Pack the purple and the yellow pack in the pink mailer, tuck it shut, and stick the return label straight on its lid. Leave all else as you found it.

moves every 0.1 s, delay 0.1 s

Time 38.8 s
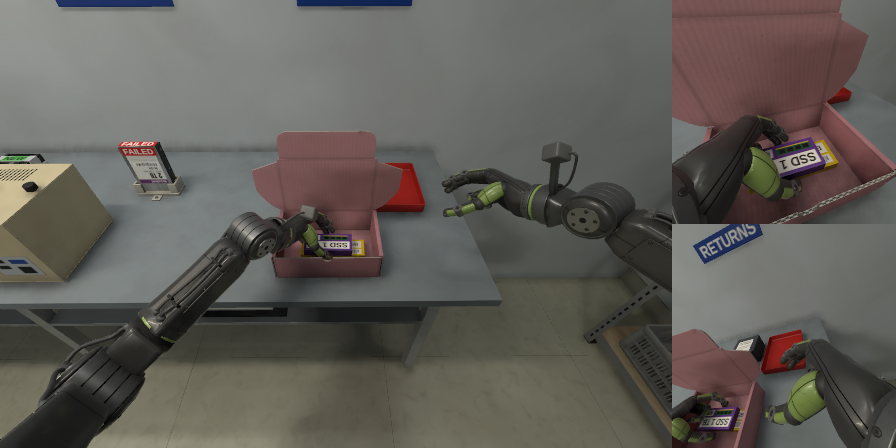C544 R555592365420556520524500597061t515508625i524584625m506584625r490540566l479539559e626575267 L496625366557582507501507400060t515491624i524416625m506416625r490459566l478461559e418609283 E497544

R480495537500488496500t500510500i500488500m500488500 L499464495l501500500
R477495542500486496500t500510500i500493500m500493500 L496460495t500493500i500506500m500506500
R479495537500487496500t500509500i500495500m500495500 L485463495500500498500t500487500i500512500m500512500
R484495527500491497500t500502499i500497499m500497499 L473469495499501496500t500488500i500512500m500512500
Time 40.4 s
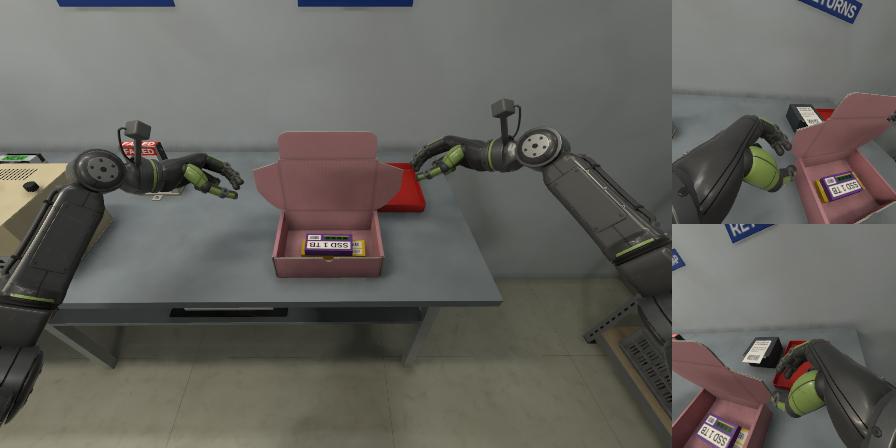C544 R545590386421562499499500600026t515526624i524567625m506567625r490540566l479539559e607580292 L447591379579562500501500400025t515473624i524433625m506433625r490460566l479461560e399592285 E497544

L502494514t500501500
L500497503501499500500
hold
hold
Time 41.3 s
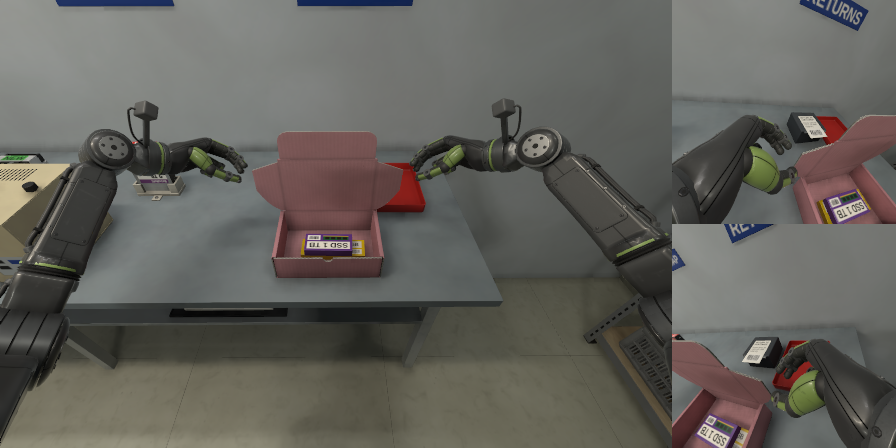C544 R545590386421561499498500600026t515526624i524567625m506567625r490540566l479539559e607580292 L448590383579562501501501400026t515474624i524433625m506433625r490460566l479461560e401590288 E497544

hold
L500499499
hold
R495500497 L504499499
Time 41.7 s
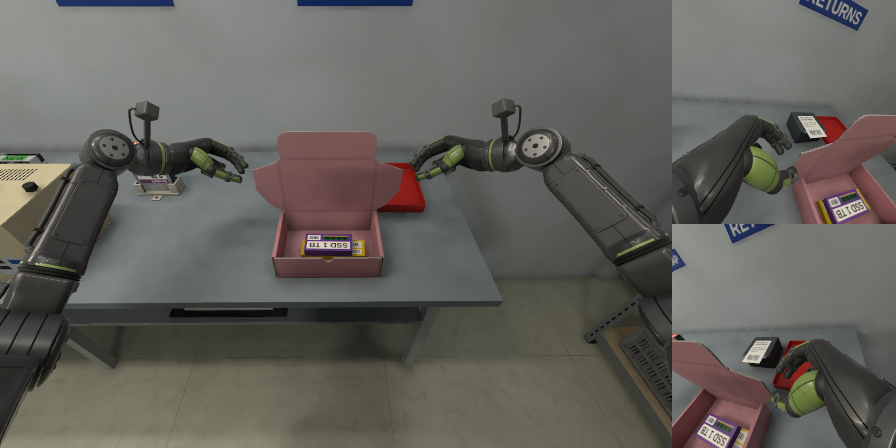C544 R545590386421561499498500600026t515526624i524567625m506567625r490540566l479539559e607580292 L448590383579562502502501400026t515474624i524433625m506433625r490460566l479461560e401590288 E497544

R487501495 L512500499
R480501495 L518500499
R477499497e495499505 L520500499
R478498498 L520500500
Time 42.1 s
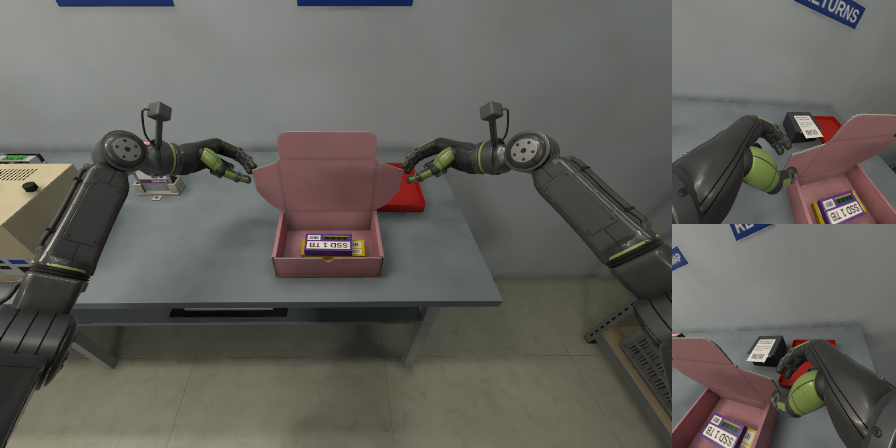C544 R536591384421561499498500600026t515526624i524567625m506567625r490540566l479539559e606580293 L456590383579562501501500400026t515474624i524433625m506433625r490460566l479461560e404591289 E497544

R480498498 L519500500
R485499499t500506500i500496500m500495500 L514499499t500496500i500504500m500505500
R492499499
Rt500505500i500496500m500495500 Lt500496500i500504500m500505500
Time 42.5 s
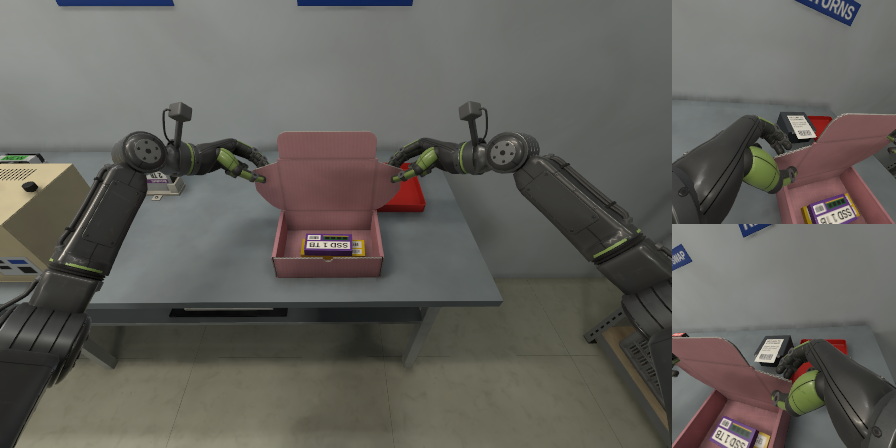C544 R531591384421561499498500600017t515531624i524564625m506563626r490540566l479539559e604580295 L461591384579562502502501400019t515470624i524436625m506437625r490460566l479461560e406592290 E497544

Rt500505500i500496500m500495500 L500499499t500496500i500504500m500505500
Rt500505500i500496500m500495500 Li500504500m500505500
Rt500505500i500496500m500494500 Lt500497500i500504500m500505500
Rt500505500i500495500m500494500 Lt500496500i500504500m500505500
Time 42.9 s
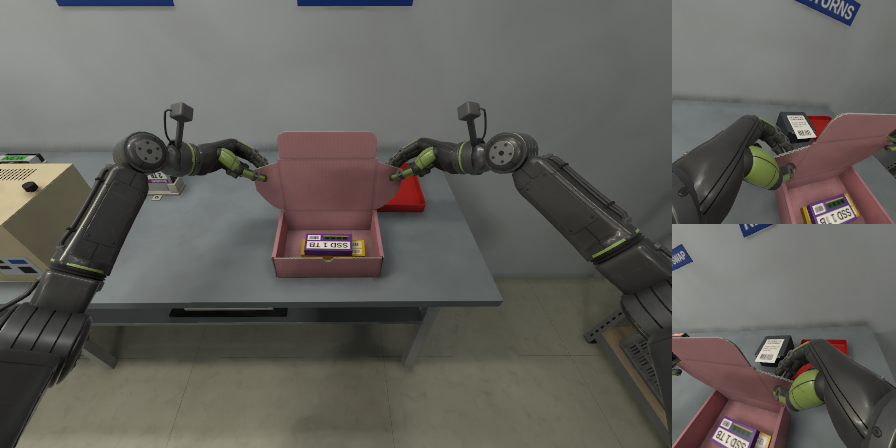C544 R531591384421561499498500600007t515536625i524559625m506557626r490540566l479539559e604580295 L461591384579562502502501400011t515467624i524440625m506443625r490460566l479461560e406592290 E497544

Rt500505500i500495500m500494500 Li500505500m500505500
Rt500505500i500495500m500495500 Lt499496500i500505500m500505500
Rt500500499i500495500m500499499 Lt499496500i500505500m500499500
Rt500506498i499499499m500496498 Lt500496500i500505500m500498500
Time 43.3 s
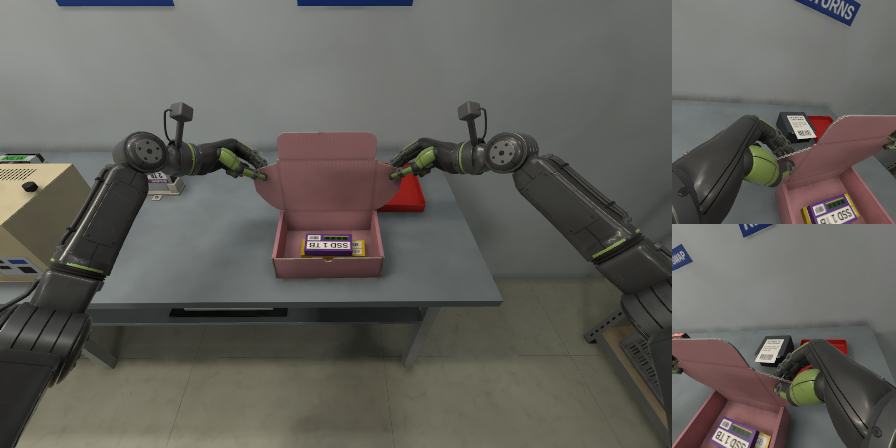C544 R531591384421561499499500600001t515538625i524553626m506554626r490540566l479539559e604580295 L461591384579562502502501400002t515463624i524447626m506446626r490460566l479461560e406592290 E497544

Rt501515495i498496498m500492496r500500498l500500499 Lt501496499i499502499m500504498
Rt503523491i498493496m499489494r500500497l501500497 Lt501489496i498505497m500509497r500500498l500500498
Rt503525489i498491496m498488493r500500497 Lt502481492i497509495m499512495r500500497l501500497
R500499497500505500500t503524490m498487493r500500497l501501497 L500499496500496500500t502479491i498510496r500500497
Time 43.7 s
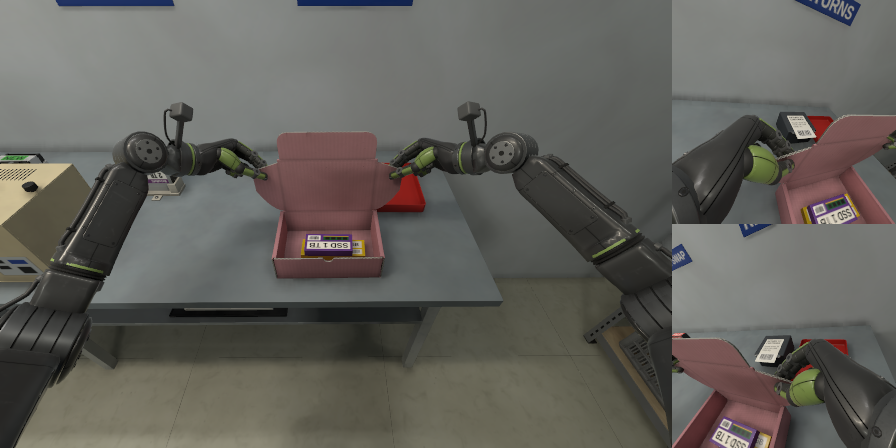C544 R531591384421561500499500600000t514541624i523553625m504553626r490540563l479539557e604580295 L461591384579562502502501400000t515461624i523448625m506448625r490460563l479461557e406592290 E497544

R500499492500513500500t503523490i498491496r500500497 L500500492499487500500t502479491i498510496m499511494r500500497l501499497
R499499487500520500500r500500497l500500498 L501500488499480500500r500500497
R497499485500523500500r500500497l500500498 L503500485500477501500r500500497l500500498
R495499486500525500500 L506500485500476500500m497512494r500500497l500500498
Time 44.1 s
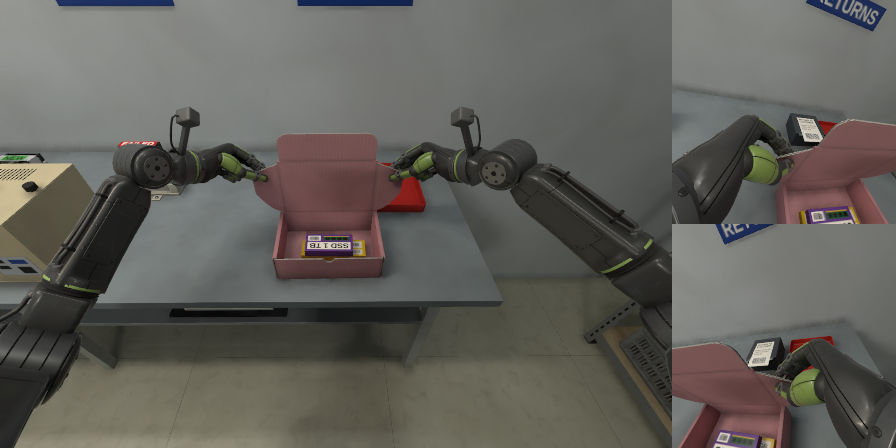C544 R531591380425562523529500596000t513541624i523553624m504554626r490540559l479540554e609581290 L461591380574562526532501405000t515460624i523449625m509447625r490460560l479460554e402597284 E497544

R492499487500525500500i498492497r500501497l500501498 L509500486500475500500
R489499487500525501500 L511500488500476500500i498508496m496513493r500499497l500499498
R486499488500525501500m502484492l500501498 L514501488500476499500
R483499488500525501500r499501499 L517501488500476499500t504481492m496515492l500499498
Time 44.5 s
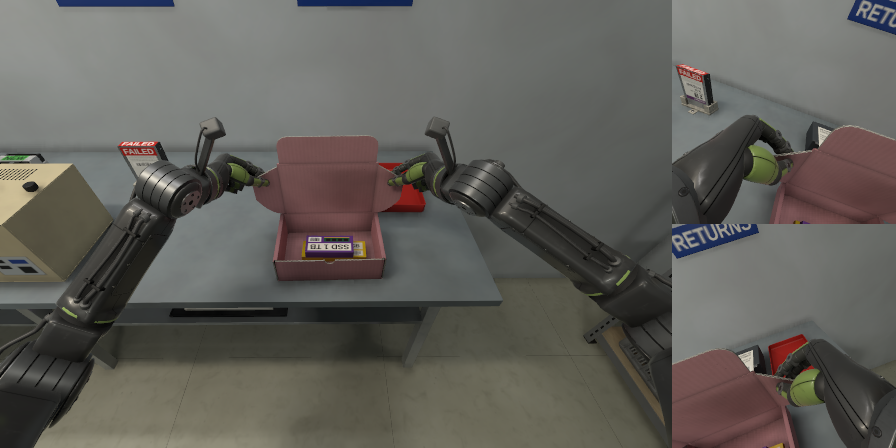C544 R529591377437562548560499580000t512542624i523553625m502554626r490541557l478541552e603588292 L462591376561562549562501421000t514459623i523448625m507447626r490459557l479459552e408604282 E497544

R482500487500525502500e463513521 L519502488500476499500
R482502486500524502500i498489496m504487493r500502499e462511520 L519504487500476499500i498511496m497513493r499499499l500499499
R482504485501522501500 L518505485501478499500
R483506483502518501500 L518508484501482499500
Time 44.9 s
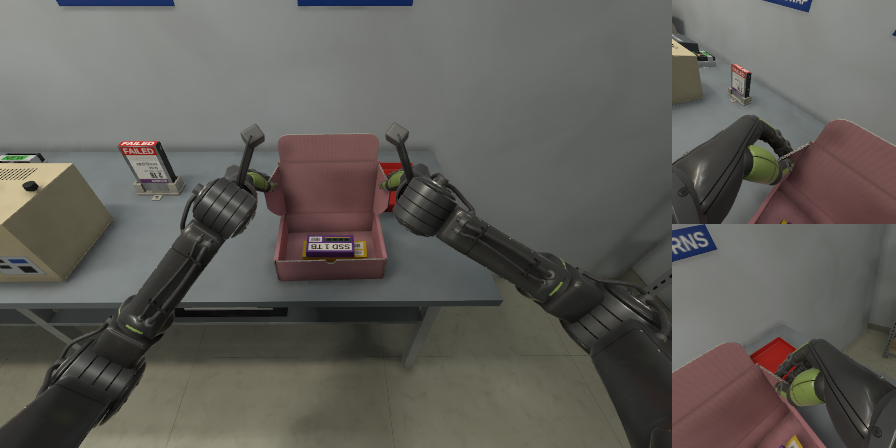C544 R525591372458559568585499553000t514541624i523555626m501552625r490543556l478541551e587593300 L467591372540559570586501449000t517460624i523447625m509448625r490458556l478458551e423609285 E497544

R484508482502514502500 L517510483502487498500
R486511481502508502500t502523491l500501500 L515514482502492498500e514510493
R488514481503502502500 L512517482502497498500t500480491i498510496m496514493r500499500e503511488
R491517481503499502500 L510520482502501498500
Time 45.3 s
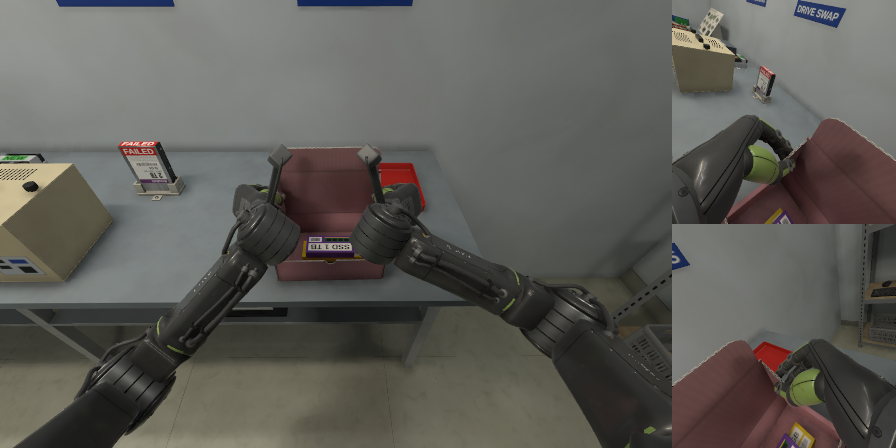C544 R522596365468552579592499538000t515541625i523558626m501552625r490543556l478542551e580599300 L470595364530553580594501465000t518461624i524446626m509447626r490458556l478458551e428613283 E497544

R493520483502498502500t500523490i498486494 L508523483502503499500
R493522485502497502500 L507524486502503499500
R493523487502497502500e502518483 L507526488502503498500
R494524489502496502500e501522478 L506527490502501498500
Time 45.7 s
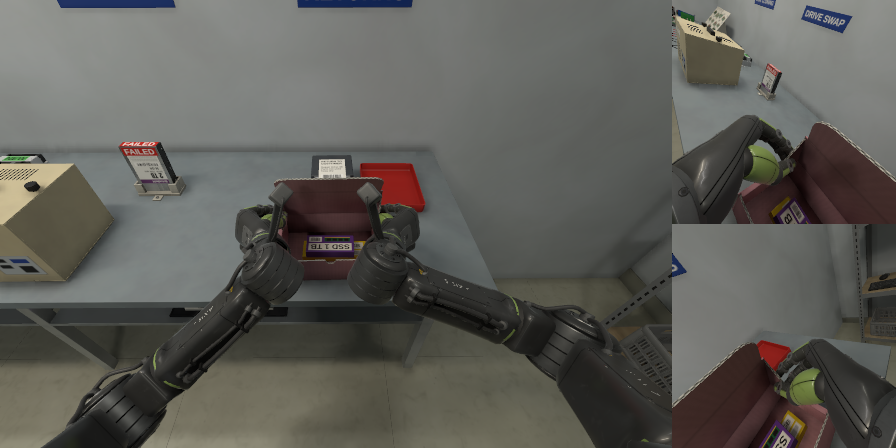C544 R522602359467547582593500538000t515541625i523558626m501552625r490543556l478542551e582605294 L471601359531547583594501465001t518462624i524445626m509447626r490457556l478458551e425619274 E497544

R496523492502495501500t499522490e503522476 L505526492502497499500
R498520494501495501500e505516479 L504523494501494499500t498480491i497512495m496515491
R499516495501495501500 L503519496500492499500
R499512497 L502515498500491500500i497511496m498512493
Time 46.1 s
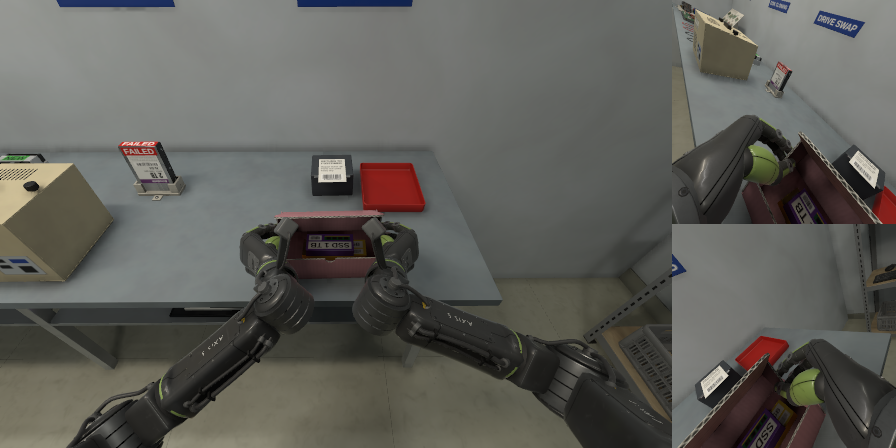C544 R522610356463542583591500541000t514540625i523557625m501552625r490543556l478542551e584612285 L470609355523542588597500474000t517461624i524446625m504450624r490457556l478458551e428623269 E497544

R498509499500496500500t499522490i497484494m504488493 L502512499500491500500t499479491m501508495
R497506499499496500500t499512496i499492498m503492496 L502509500499494500500
R497503499t500501500i500501500m498499500
Rt500499499i500504500m494501499 L501504501498500500500
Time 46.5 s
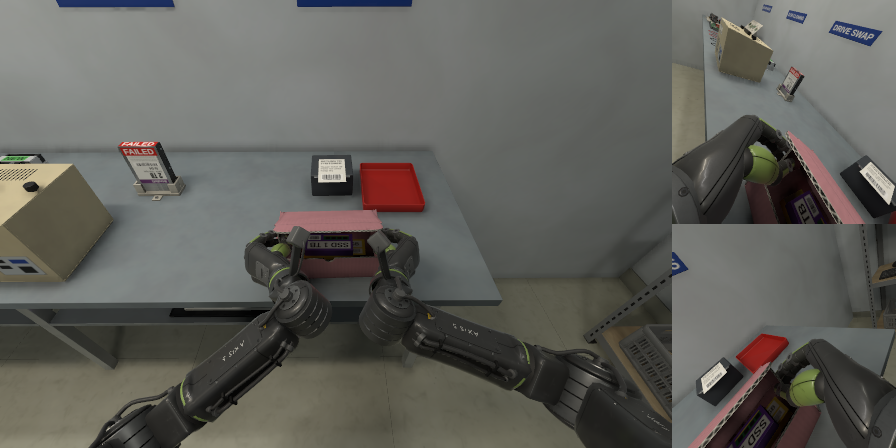C544 R522612355461541582590500543001t514538625i523557626m504552626r490543556l478542551e586612283 L470611355514540590599500484000t517461623i524446626m505449625r490457556l478458551e432624268 E497544

R497500500499498500500t500497500i500505500m497504500 Lt498481492m500510494
Rt500490500i500510500m498510500r500499502l500499501
Rt500491500i501510500m502511500r500497503l501498505
Ri501508499m505510499r500499505l500499503
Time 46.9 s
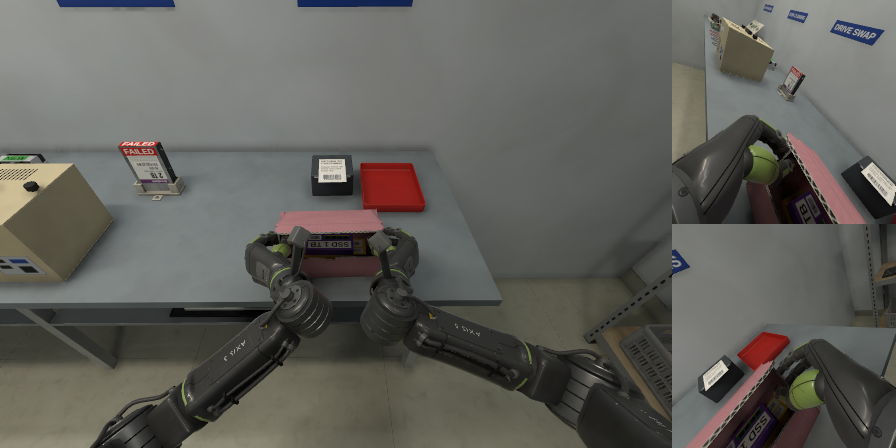C544 R522612355459542581589500545022t514530625i524569626m502564626r490541559l478540554e587612283 L471612355514541590599500484000t517461624i524447625m508449625r490457556l478458551e433624268 E497544

Ri500501500m505506499r500499503l501499505 Lt497480492m497512494
Rt501500500i500495500m504501500r500500502l501499504
Rm501498500r500500502
Rm500497500r500500502l500499502 Lm502510495
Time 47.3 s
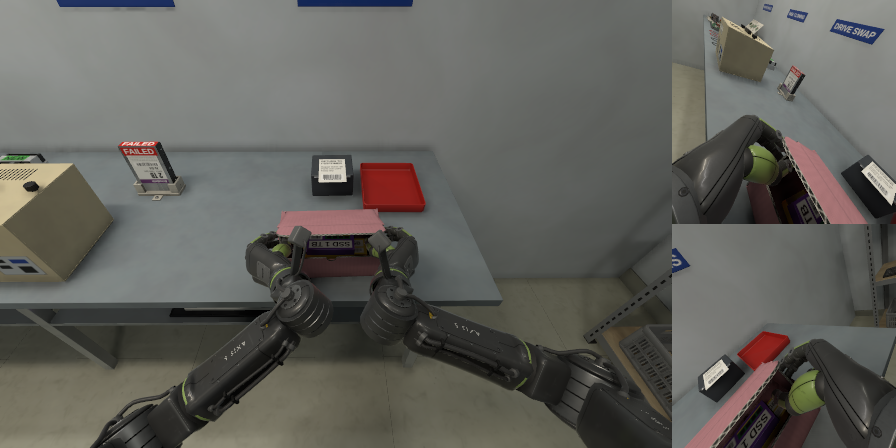C544 R522612356459542581589500545023t515529625i524567626m506567625r490541562l479539558e587612283 L471612355514541590599500484000t515461624i523447625m503449625r490457556l478458551e433624268 E497544

Ri500496500m500498500r500500502
Ri500496499r500500502l500500501
R500498493t500488499i500509499m500512500r500500502 Lm499511494
R502496481t500476500i501522499m500524500r500500502e502507488
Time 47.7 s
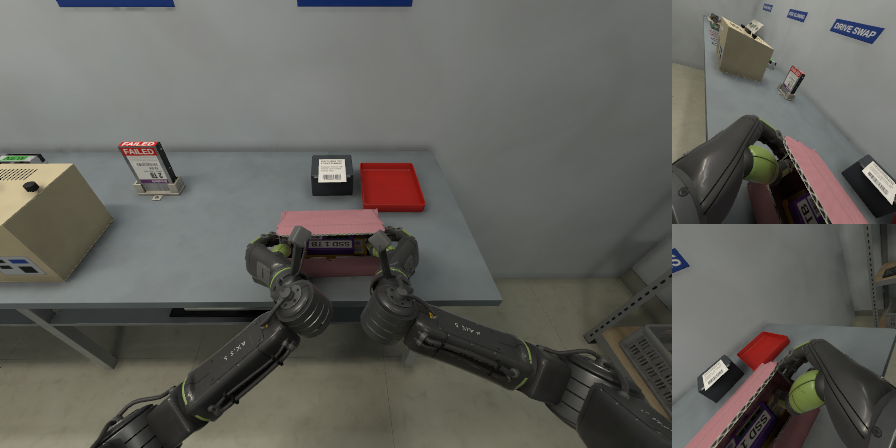C544 R522612355459542581589500545026t515527625i524568625m506568625r490541564l479539559e587612282 L471612355514541590599500484000t516461624i523447625m507449625r490457556l478458551e433624268 E497544

R508493474t500473500i499532498m500526500e507509481
R515491474498498500500i499519500m500517500
R526490482495495499500i499506500
R540489493491492499500
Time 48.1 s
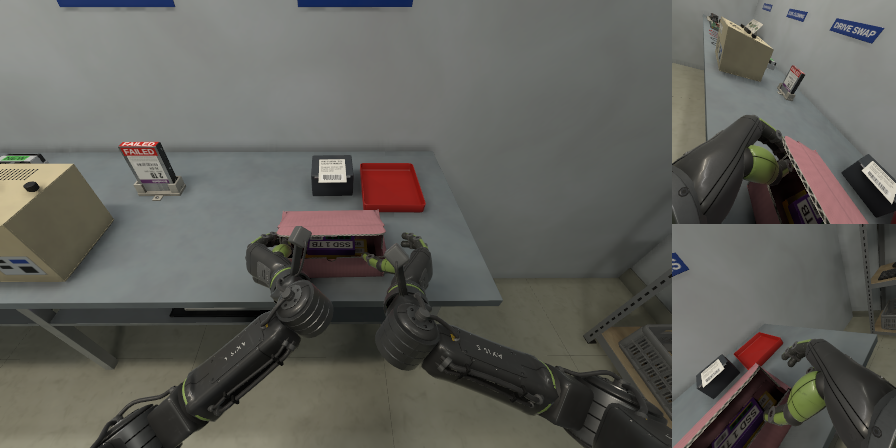C544 R531609344455547576587502550080t515500625i524595625m506594626r490541566l479539559e595613275 L471612355515542590599500484000t516461624i523447625m507449625r490457556l478458551e433624268 E497544

R543488506487488499500e557457489
R536487518483484498500
R520486531480482498500
R500488541479480498500
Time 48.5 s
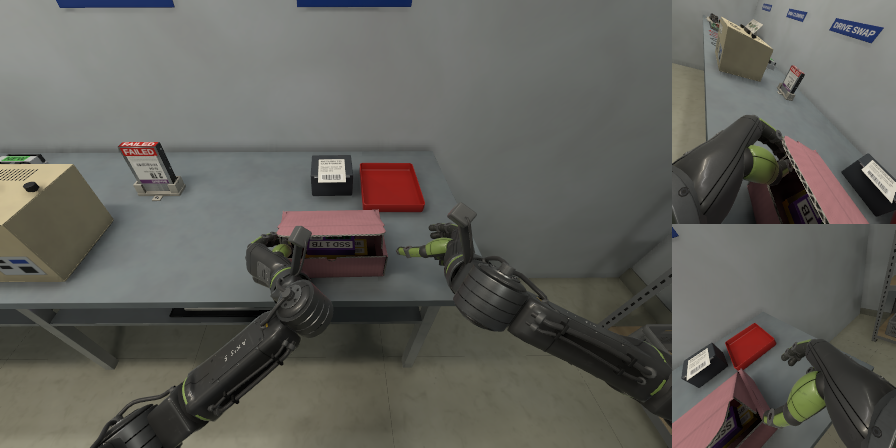C544 R542605352443563553575512565080t515500625i524595625m506594625r490541566l479539559e613594274 L471612355515542590599500484000t516461624i523447625m507449625r490457556l478458551e432624268 E497544

R486491547479480498500 L499500500
R481492549478480498500
R478494547479480498500 Lt497480491i498508496m498512493
R475497542481481498500
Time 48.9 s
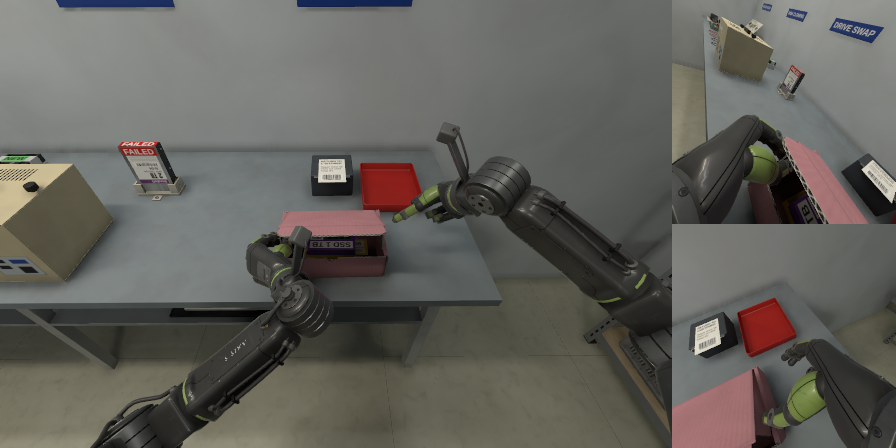C544 R536602371435575513553533578080t515500625i524595625m506594625r490541566l479539559e602586294 L471612355515542590599500484000t516461624i523448625m507449625r490457556l478458551e433624268 E497544

R469502534482483498500
R462508523485486497500
R458512514488488497500
R459514508490490498500
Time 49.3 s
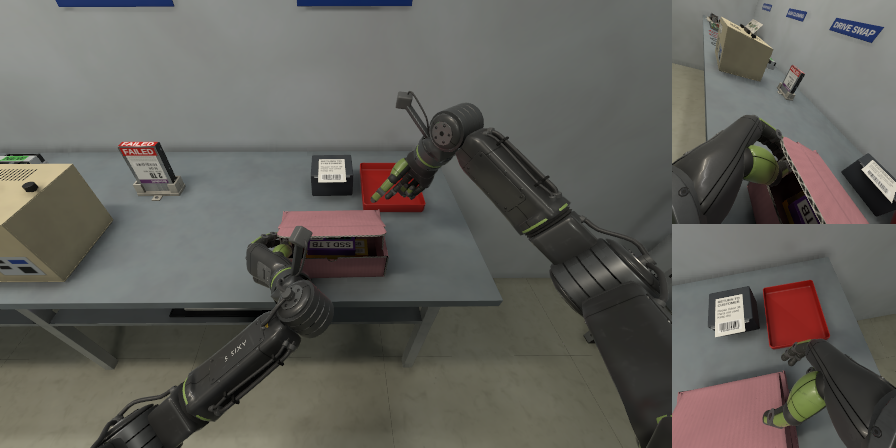C544 R521604381438576480537551578080t515500625i524595625m506594625r490541566l479539559e581579309 L471612355515542590599500484000t515461624i523448625m506449625r490457556l478458551e433624268 E497544

R465514504492493498500
R478513499495496499500
R487512494498498499500
R493513491e501506498 Lt497480492i499507498m499511494
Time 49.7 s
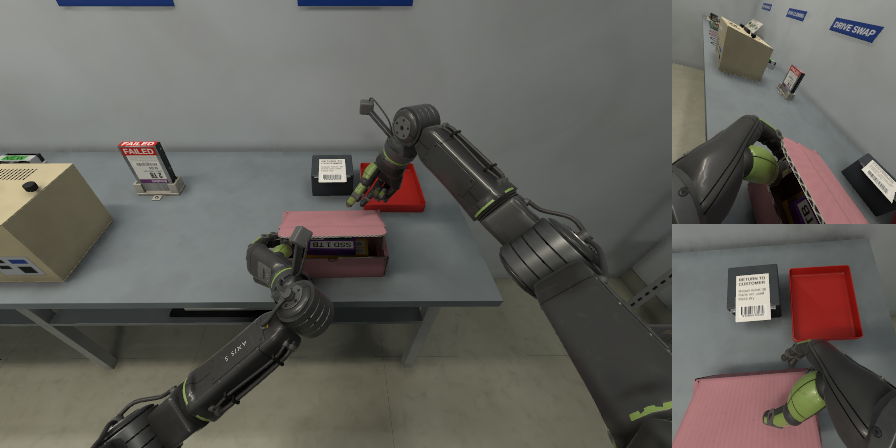C544 R511610381441574469531557576080t515500625i524595625m506594625r490541566l479539559e570577313 L471612355515542590599500484000t515461624i523448625m506449625r490457556l478458551e433624268 E497544

R496511492 Lt498488496i499504499m500507497
R498505495 Lt500498499i500501499m500501499
Lt500502500i500498500m501498500
Lt500504500i500496500m500496500
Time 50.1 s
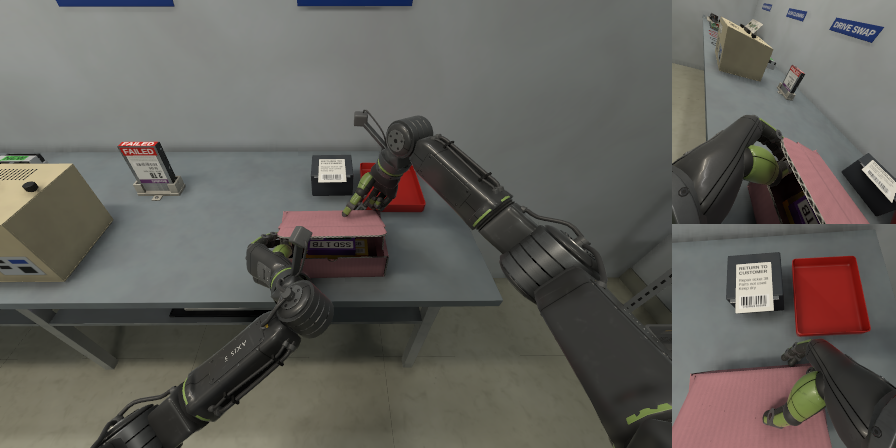C544 R509614379441574469531557576080t515500625i524595625m506594625r490541566l479539559e571579312 L471612355515542590599500484001t516463624i524446625m505448625r490457556l478458551e433624268 E497544

Lt500507500i500493500m500490500r500501501l500501501
Lt500507500i500493500m500490500r500503503
R500499499 Lt500503500i500495500r500502506l501502505
Lm501498500l501501503
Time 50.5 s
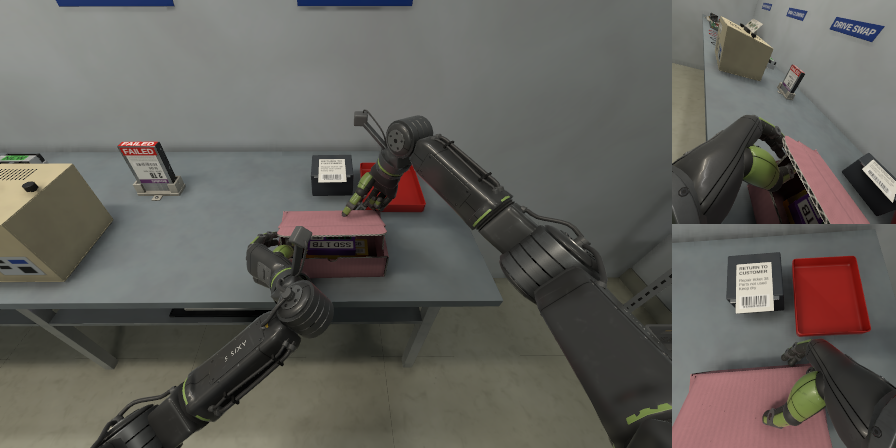C544 R509614379441574469531557576080t515499625i524595625m506594625r490541566l479539559e571579312 L471613355515542590599500484017t515470624i524439625m506437625r490460559l478460553e433624267 E497544

L499498494500502501500i500499500r500500503l501502504
L498495483498507504500r500500502l501502503e483499495
Rt499500500 L500492473497512507500r500500502e476498492
L506488469496515508500r500500502l500500502e478498492
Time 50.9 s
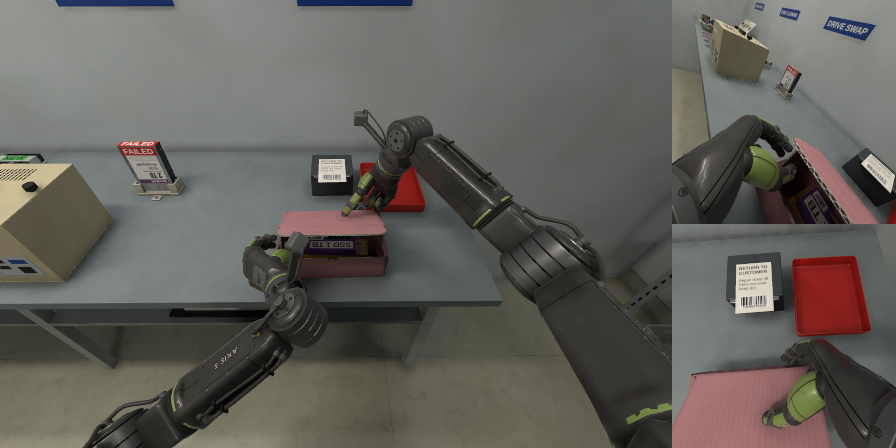C544 R509614379441574469531557576080t516499624i524595625m506594625r490541566l479539559e571579312 L471611348521545587596505474017t515469624i524438625m507437625r490460563l479462557e427624265 E497544

L516485470496517508500r500500502e487497497
L528481475496518508500r500500502e500497507
L538478478497519509500i500499500m500501500l500499501e511496515
L542476479497519509500t500493499i500502500m500504499r500499500l500499500e517494520
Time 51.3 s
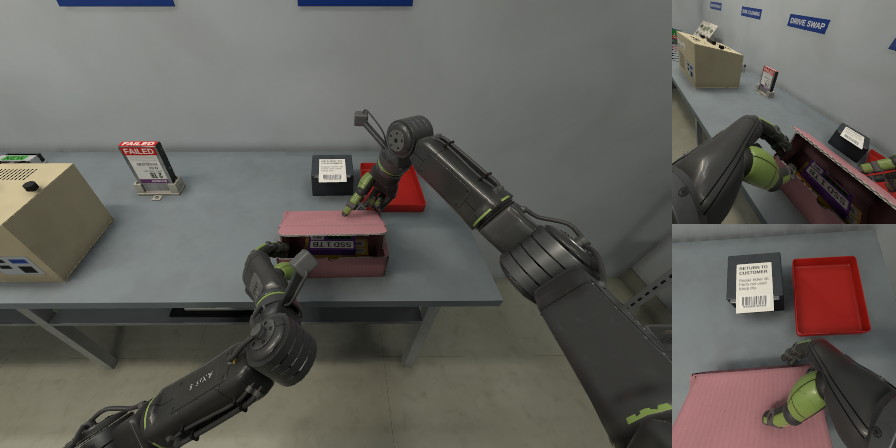C544 R510613380441574469531557576081t515499625i524595625m506594625r490541566l479539559e571579312 L483604337537554576585515449017t515469624i524438625m507437625r490460566l478462559e426623267 E497544

L540477480496521510500t500499500i500499500m500501500l500499501e517492522
L535480484494523512500t500492498i499504499m499504498r500500499l501500499e512489523
Rt498501499 L528484489493525514500t500501500i500500501m499500500r500500501l501500500e505485524
L521488494493526514500t500493498i500503499m500504499r500500499l500500499e498483523
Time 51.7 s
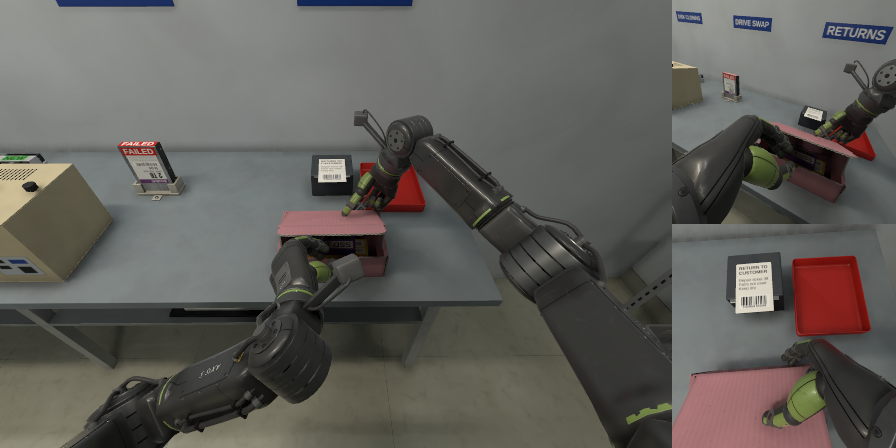C544 R509614379441574469531557576081t515499624i524595625m506594625r490541566l479539559e571579312 L499596329548567556559523422008t516463623i523440625m506441624r490460565l479461559e431618277 E497544

L516492498493526515500t501487496i499506498m500506498r500500497l500500498e494482522
L514493499493525515500t500502501i500501500m500499501r500500501l500500501e494480522
Rt498502501 L514492499493525515500t499508503i501497502m500496502r500500502
L515492499493525515500e496473525
